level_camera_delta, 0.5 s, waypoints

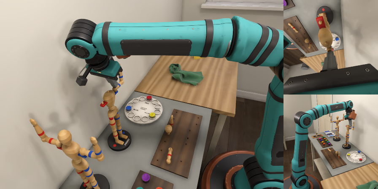R -130 375 536, 17 92 35, -90 0 44, 0. Camera 679, -4 63 78, 100 7 0

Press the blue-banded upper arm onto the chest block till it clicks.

R499493497499500500501
